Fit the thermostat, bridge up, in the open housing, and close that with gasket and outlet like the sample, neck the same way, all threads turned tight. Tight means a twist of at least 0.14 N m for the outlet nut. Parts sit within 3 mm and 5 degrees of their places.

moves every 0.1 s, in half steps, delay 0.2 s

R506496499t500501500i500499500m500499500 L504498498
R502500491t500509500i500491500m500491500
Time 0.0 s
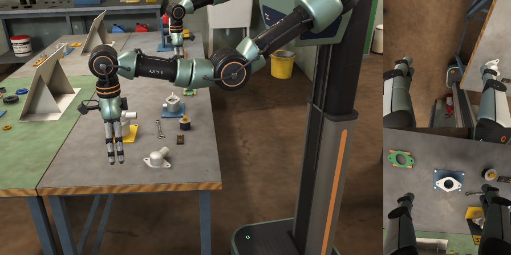C528 R484628658500600500515500401126t500425646i512574647m488574647e558549680 L445624464500600500485500599126t500575645i512426647m488426647e523577475

R498506478t500512500i500488500m500488500
R492516455500504500500t500511500i500489500m500489500
R489526434502506501500t500508499i500490499m500490499
R487532418502508501500t500506500i500489500m500489500
R492542398500510500500t500506500i500489500m500489500
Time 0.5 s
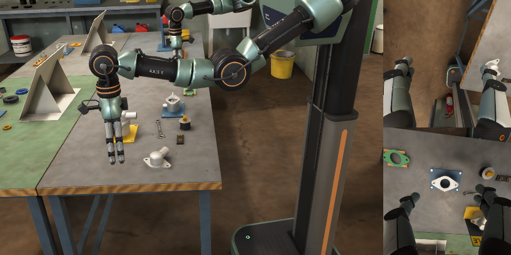C528 R481633648500600500512500401101t500440646i512558647m488558647e558571673 L445623464500600500485500599126t500575645i512426647m488426647e523577475

R500550385500512500500t500506500i500488500m500488500
R517558380502514501500t500507500i500489500m500489500
R531560381502514501500t500508500i500489500m500489500
R542562393500512500500t500509500i500488500m500488500
R544560413500510500500t500509500i500488500m500488500
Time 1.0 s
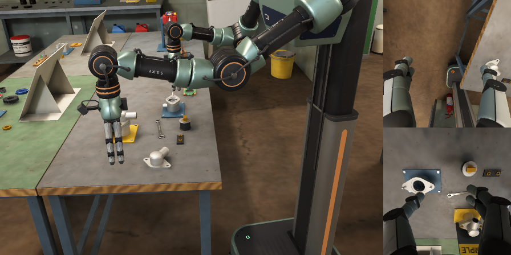C528 R483645622500600500502500400077t500448646i512543647m488543647e559602642 L445624464500600500485500599126t500575645i512426647m488426647e523577475

R533548442500508500500t500509500i500490500m500490500
R519532469t500509500i500495500m500495500
R510518488t500511500i500497500m500497500
R505510497t500504500
Rt500507498i500492498m500492498
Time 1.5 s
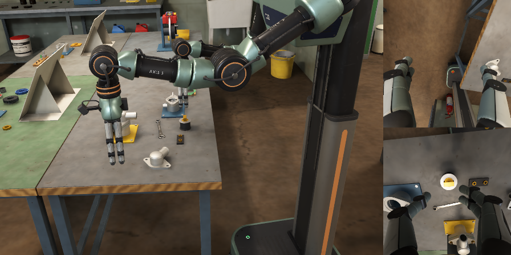C528 R489656608500600500497500400051t500462646i512531647m488531647e566610625 L445624464500600500485500599126t500575645i512426647m488426647e523577475

Rt500504500i500499500m500499500
Rt500507499i500495499m500495499 L503498500
Rt500515497i500491498m500491498
Rt500501500i500502500m500502500
Ri500505501m500505501
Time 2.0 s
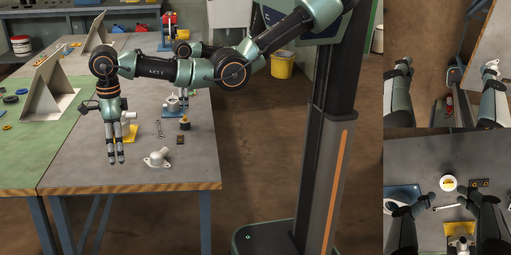C528 R489657608500600500497500400029t500476644i512522645m488522645e567610625 L445624464500600500485500599126t500575645i512426647m488426647e523577475

hold
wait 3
R503498500
R504496498
hold
hold
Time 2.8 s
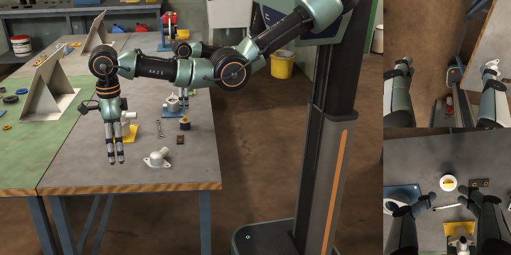C528 R490657608500600500497500400041t500470645i512529647m488529647e567610625 L445624464500600500485500599126t500575645i512426647m488426647e523577475

hold
R503508500
R501522498500498500500
R500542497500496500500
R498556496
R500554497502498501500
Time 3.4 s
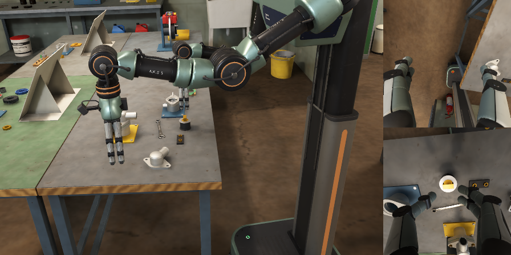C528 R490660608500600500498500400041t500470645i512529647m488529647e567611623 L445624464500600500485500599126t500575645i512426647m488426647e523577475

R501544498
R503532500
R503518500
R503508500
hold
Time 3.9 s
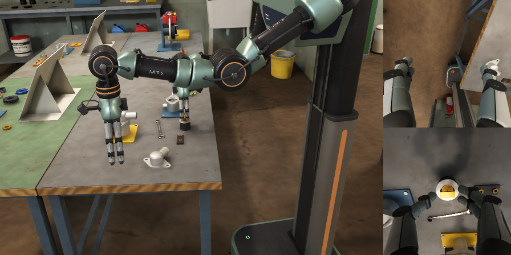C528 R489672607500600500499500400041t500470645i512529647m488529647e568612620 L445624464500600500485500599126t500575645i512426647m488426647e523577475

hold
hold
Rt500504500i500495500m500495500
hold
Rt500504500i500495500m500495500
Rt500504500i500495500m500495500
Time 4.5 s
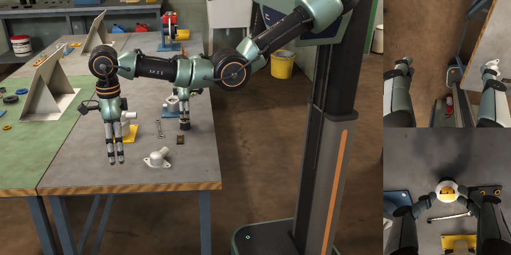C528 R489672607500600500499500400034t500473645i512525647m488525647e568612620 L445624464500600500485500599126t500575645i512426647m488426647e523577475

Rt500504500i500495500m500495500
Rt500504500i500495500m500495500
Rt500504500i500495500m500495500
Rt500499500i500495500m500500499
Rt500501500i500499500m500498500
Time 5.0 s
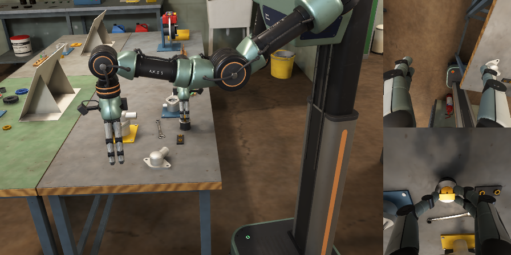C528 R489672607500600500499500400026t500477645i512519647m488521647e568612620 L445624464500600500485500599126t500575645i512426647m488426647e523577475

Rt500504499i500498499m500496499
Rt500508497i500497498m500493498
Rt500507498m500494498
R501494498i500497499m500494498
R501484498m500493498
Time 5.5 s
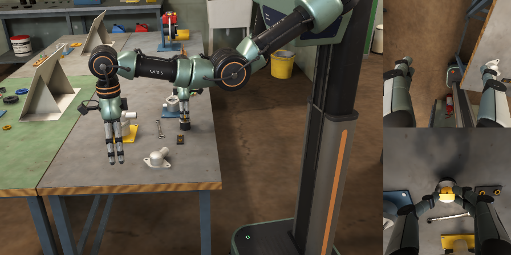C528 R489672607500600500499500400023t500478645i512516646m488520647e568612620 L445624464500600500485500599126t500575645i512426647m488426647e523577475

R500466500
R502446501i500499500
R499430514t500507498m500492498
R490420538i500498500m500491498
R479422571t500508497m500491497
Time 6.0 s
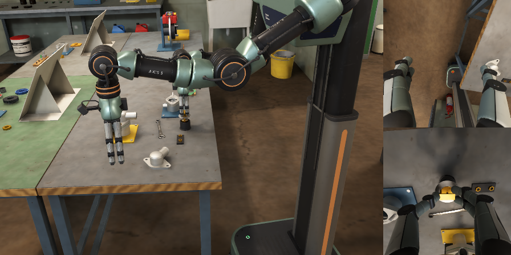C528 R489663608500600501499501400022t500479645i512516646m488521647e567611623 L445624464500600500485500599126t500575645i512426647m488426647e523577475

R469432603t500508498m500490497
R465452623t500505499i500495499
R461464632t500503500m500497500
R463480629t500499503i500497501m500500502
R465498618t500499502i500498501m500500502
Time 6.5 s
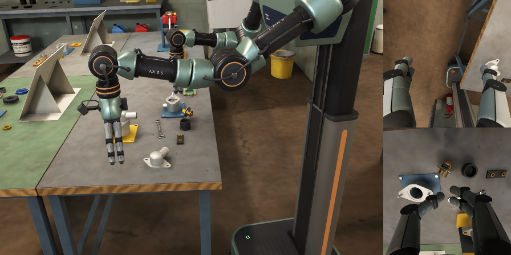C528 R480647637500600500499500400006t500487643i512511645m488511644e559596652 L445624464500600500485500599126t500575645i512426647m488426647e523577475

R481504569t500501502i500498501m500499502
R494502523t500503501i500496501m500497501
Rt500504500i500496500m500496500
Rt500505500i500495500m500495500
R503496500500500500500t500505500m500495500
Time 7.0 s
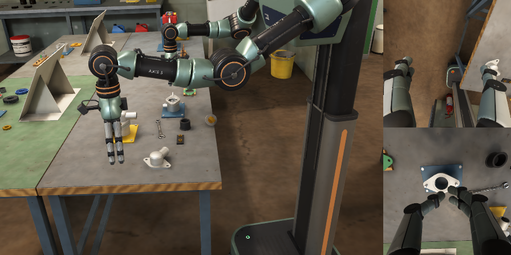C528 R476648650500600500499500400003t500489646i512508647m488509647e556588659 L445624464500600500485500599126t500575645i512426647m488426647e523577475

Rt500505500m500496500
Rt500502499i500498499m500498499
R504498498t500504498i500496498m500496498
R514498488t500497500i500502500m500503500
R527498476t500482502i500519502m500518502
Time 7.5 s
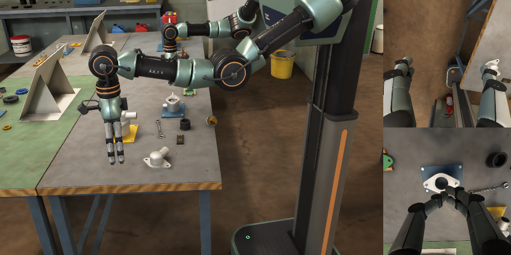C528 R476648650500600500499500400000t500494645i512504646m488504646e555588659 L445624464500600500485500599126t500575645i512426647m488426647e523577475

R545498459t500473501i500529501m500529501
R562498445t500473500i500524500m500524500
R573500435t500482499i500520499m500520499
R577500433
R573502435
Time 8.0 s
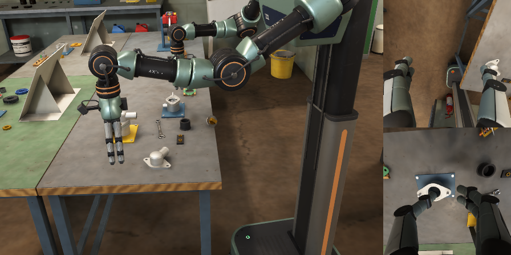C528 R488648639500600500499500400049t500465646i512531647m488532647e565588662 L445624464500600500485500599126t500575645i512426647m488426647e523577475

R574504434
R574506434
R573508435
R571512437
R570516438
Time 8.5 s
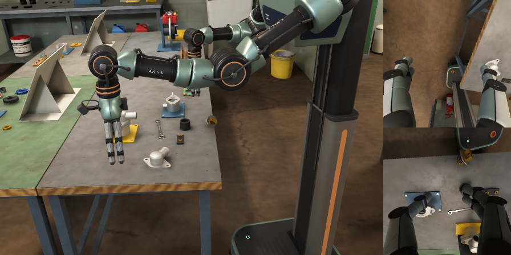C528 R506650622500600500499500400059t500461646i512538647m488538647e578593657 L445624464500600500485500599126t500575645i512426647m488426647e523577475

R557520451
R535520469
R517514485
R509508492
R504502498
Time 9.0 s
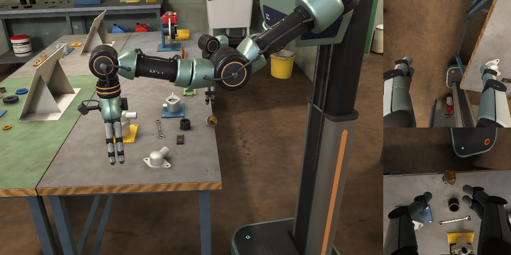C528 R517655612500600500499500400060t500461646i512538647m488538647e591601642 L445624464500600500485500599126t500575645i512426647m488426647e523576475

hold
hold
R503500500
hold
hold
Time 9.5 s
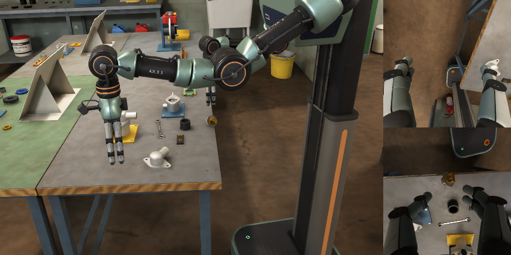C528 R518655612500600500499500400060t500461646i512538647m488538647e592601641 L445624464500600500485500599126t500575645i512426647m488426647e523577475

hold
B499502501
B494510507
B485522515
B476534523
B469544529
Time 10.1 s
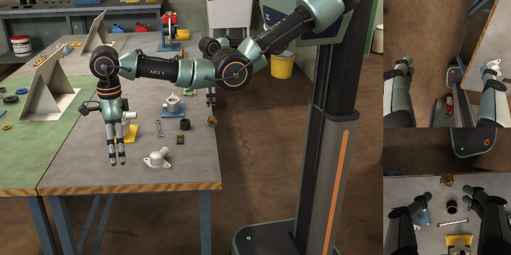C528 R519656606501600499502499400060t500461646i512538647m488538647e593601637 L450624456501600499483501598126t500575645i512426647m488426647e527577471

B465550534
B464550534
B466547532
B471540528
B478531522
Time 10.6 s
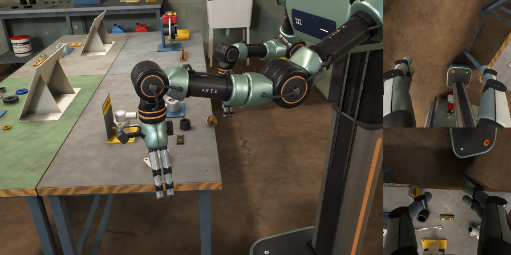C528 R535655576500600501512501401060t500461646i512538647m488538647e604601616 L483624419500600500472500596126t500575645i512426647m488426647e558577442

B486519514
hold
hold
hold
hold
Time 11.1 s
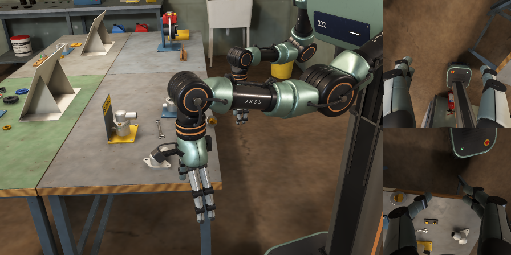C528 R541655566500600500516500401060t500461646i512538647m488538647e608601608 L495624407500600500468500595126t500575645i512426647m488426647e570576433

hold
hold
hold
hold
hold
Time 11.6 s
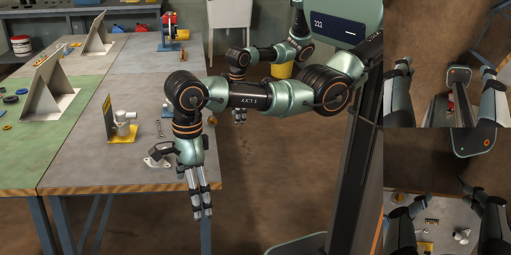C528 R541655566500600500516500401060t500461646i512538647m488538647e608601608 L495623408500600500468500595126t500575645i512426647m488426647e570577433

hold
R501502506507492501500t500503500i500497500m500497500
R500504510517484501500t500505500i500495500m500495500
R497506513524476499500t500505500i500495500m500495500
R495506516528474500500t500505500i500495500m500495500
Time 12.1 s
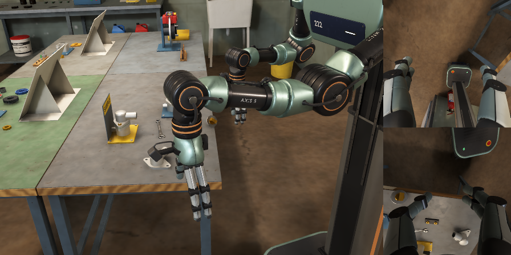C528 R540656568500600505522505402055t500463646i512536647m488536647e610603604 L495623408500600500468500595126t500575645i512426647m488426647e570577433

R493508518528472500500t500505500i500495500m500495500
R493508518531472499500t500503499i500498499m500498499
R493508518531472499500t500507499i500495499m500495499
R495508519530472501500t500502500i500499500m500499500
R495510519530470501500t500504499i500497500m500497500
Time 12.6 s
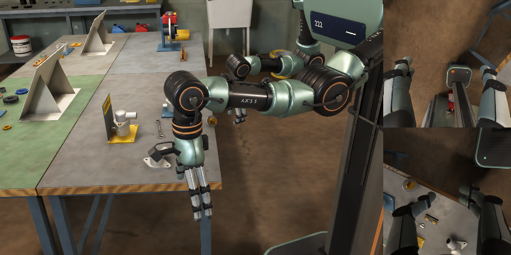C528 R538658573497595530544528415043t500470645i512530646m488530646e614609585 L495624408500600500468500595126t500575645i512426647m488426647e570577433

R497510520530472501500t500498500i500500501m500500501
R495510519530472501500
R494510521531472499500t500497501i500501500
R494510521530472498500
R495510519528472500500
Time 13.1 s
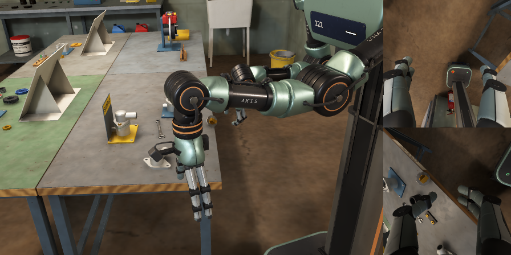C528 R536661578487585551563547438041t500471645i512529647m488529647e620610572 L495624408500600500468500595126t500575645i512426647m488426647e570577433

R497510520528472500500
R497510520530472501500
R494510521529470503500
R495510519527472501500
R497510520528472500500
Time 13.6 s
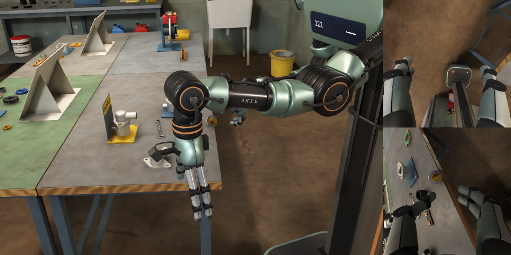C528 R534664584471568567576559473042t500470646i512529646m488529647e625608567 L495624408500600500468500595126t500575645i512426647m488426647e570577433

R495512522528472500500
R495514522528474500500
R491514524523476500500
R486520530514484501500
R481526536
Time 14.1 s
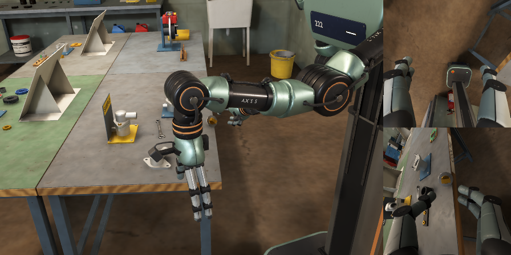C528 R532667589456553573579561503042t500470646i512529646m488529647e628607569 L495624408500600500468500595126t500575645i512426647m488426647e569576433

R481524533
R484520526
R493512515
R498506509
hold
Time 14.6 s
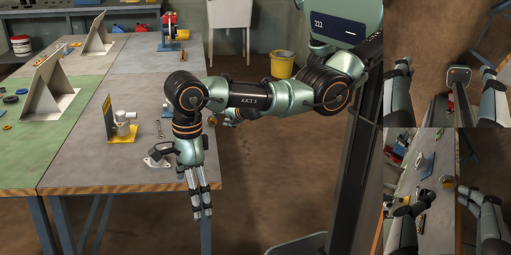C528 R527672596454551573579561507042t500470646i512529646m488529647e623608576 L495624408500600500468500595126t500575645i512426647m488426647e569576433

hold
hold
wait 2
R495504509
R488510518
R482516529501500498500
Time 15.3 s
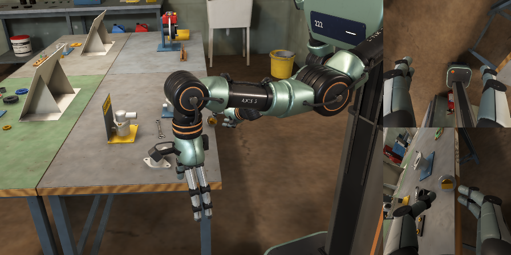C528 R527673597454551573579562507042t500470646i512529646m488529647e622608577 L495624408500600500468500595126t500575645i512426647m488426647e569576433

R482520532
R483516527
R488512521
R493508515
R496508512
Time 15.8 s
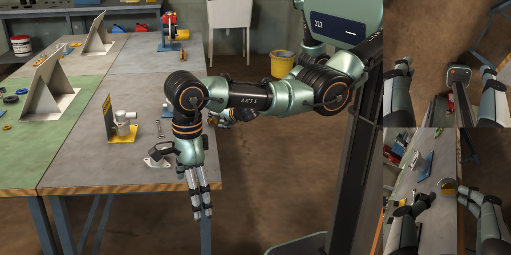C528 R522677604454551573579561507042t500470646i512529646m488529647e616610582 L495624408500600500468500595126t500575645i512426647m488426647e569576433

R495506509
R495504509
R498502506
hold
hold
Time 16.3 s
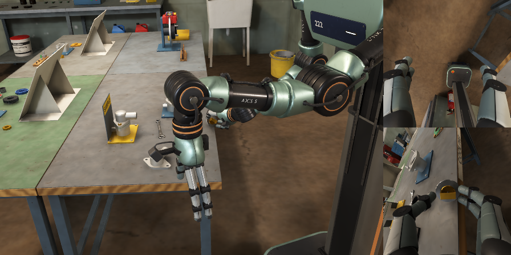C528 R521679606454551573579561507042t500470646i512529646m488529647e614610584 L495624408500600500468500595126t500575645i512426647m488426647e570577433

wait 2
Rt500505500i500495500m500494500
hold
Rt500505500m500494500
Rt500505500i500495500m500494500
Rt500505500i500495500m500494500
Rt500505500m500494499
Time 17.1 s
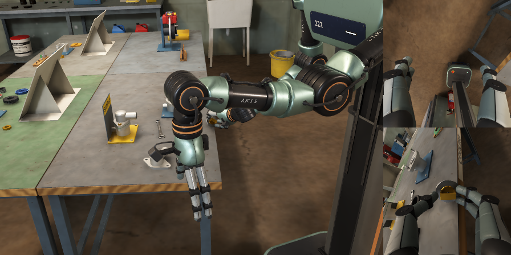C528 R521679606454551573579561507031t500476646i512524646m488522647e614610584 L495624408500600500468500595126t500575645i512426647m488426647e570577433

Rt500501500i500495500m500494499
Rt500504499i500498500m500497499
Rt500509497i500495498m500494498
Rt500514495i500492497m500492497
R502496501t500514495i500490497m500491497
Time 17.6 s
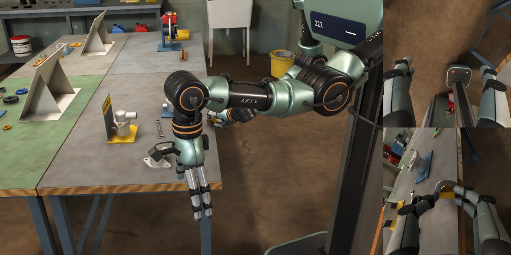C528 R521679606455551573579561507024t500478646i512521647m488518647e614610584 L495624408500600500468500595126t500575645i512426647m488426647e570577433

R502490501i500487496
R498482499t500509497m500499500
R495476496t500507498m500503502
R488472493
R482470491m500502501
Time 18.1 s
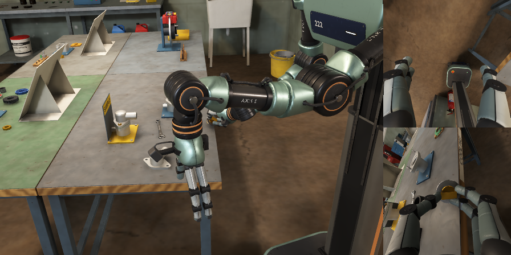C528 R520676606454551573579561507018t500482645i512523647m488512645e614609585 L495624408500600500468500595126t500575645i512426647m488426647e570577433

R473468486t500509497i500485495m500499500
R465470482t500510496i500484495m500498499
R467476481t500511496i500484494
R473482483
R485488490i500483494m500501500
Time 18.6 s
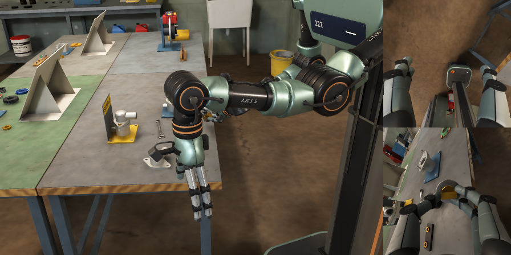C528 R513669602454551573579561507018t500482645i512523647m488512645e610611583 L495624408500600500468500595126t500575645i512426647m488426647e570577433

R491490495
R498494499
hold
hold
hold
hold
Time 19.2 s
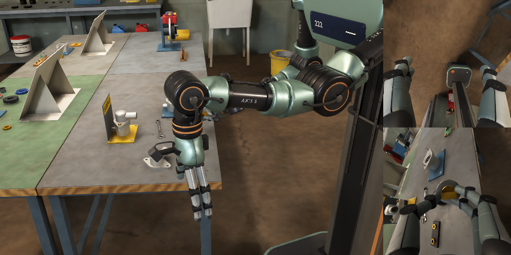C528 R510668601455551573579561507018t500482645i512523647m488512645e609611582 L495624408500600500468500595126t500575645i512426647m488426647e570577433

hold
R501486493493508502500
R498476486486516502500
R494466482479522501500
R493462479474526500500
R493462479473528502500
R493464477473528502500
